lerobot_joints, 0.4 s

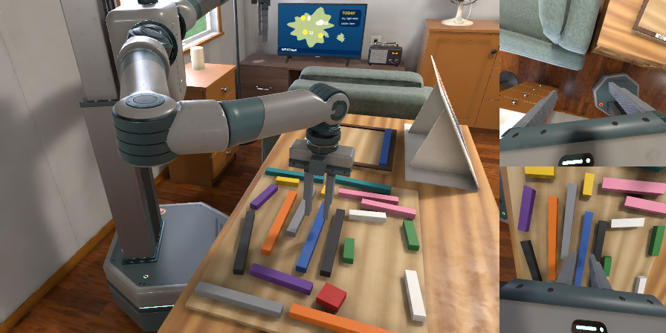R joints 66 84 -70 110 -94 87 -38, 462 -549 77, 0 0 -100, 90 -45 0, 30. L joints 106 68 -78 125 112 -108 62, 433 359 294, 0 0 -100, 0 -100 0, 128. Torso joints 581. Base. Camera 276 -1203 595, 5 86 -51, 100 -7 -3
{"right_j1.pos": 65.9, "right_j2.pos": 84.3, "right_j3.pos": -70.1, "right_j4.pos": 110.0, "right_j5.pos": -93.9, "right_j6.pos": 87.0, "right_j7.pos": -38.1, "right_grip.pos": 24, "left_j1.pos": 106.5, "left_j2.pos": 67.6, "left_j3.pos": -78.0, "left_j4.pos": 125.0, "left_j5.pos": 111.5, "left_j6.pos": -108.1, "left_j7.pos": 61.6, "left_grip.pos": 100, "t1.pos": 581.1, "forward.pos": 0.0, "left.pos": 0.0, "turn_left.pos": 0.0}

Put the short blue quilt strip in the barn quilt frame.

{"right_j1.pos": 63.0, "right_j2.pos": 83.4, "right_j3.pos": -71.6, "right_j4.pos": 109.2, "right_j5.pos": -95.9, "right_j6.pos": 83.1, "right_j7.pos": -37.3, "right_grip.pos": 24, "left_j1.pos": 106.4, "left_j2.pos": 67.6, "left_j3.pos": -78.0, "left_j4.pos": 125.0, "left_j5.pos": 111.5, "left_j6.pos": -108.1, "left_j7.pos": 61.6, "left_grip.pos": 100, "t1.pos": 581.1, "forward.pos": 0.1, "left.pos": 0.0, "turn_left.pos": 0.0}
